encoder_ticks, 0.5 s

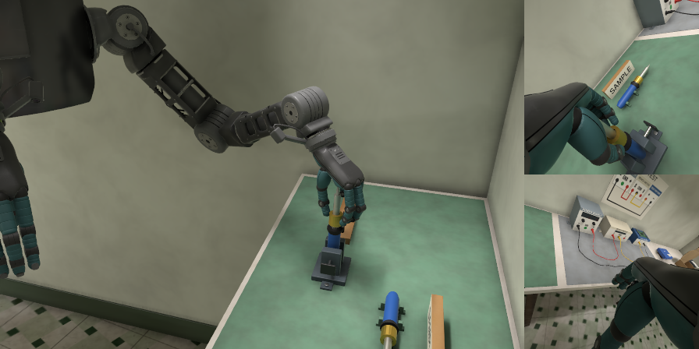R joints 83 33 -75 99 -127 85 -117, 605 -85 287, 0 0 -100, 100 0 0, 96, tips 15 -12 123, 21 106 124, 4 106 125, -13 107 122. L joints 18 34 7 97 27 -81 10, 580 472 139, 0 0 -100, -97 -23 0, 31, tips 15 -24 124, 23 -70 125, 6 -70 125, -10 -40 65. Torso joints 366. Base. Camera 1217 -104 633, -76 48 -43, 53 85 0
2990,2420,1199,3175,598,3021,714,96,15,-12,123,21,106,124,4,106,125,-13,107,122,2255,2435,2127,3148,2353,1126,2164,31,15,-24,124,23,-70,125,6,-70,125,-10,-40,65,366,0,0,2048

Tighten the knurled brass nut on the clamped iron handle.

2990,2419,1199,3174,597,3020,714,96,15,-12,123,21,106,124,4,106,125,-13,107,122,2387,2289,2041,3060,1869,862,2745,20,15,-30,124,23,-64,125,6,-65,125,-10,-40,66,366,0,0,2048
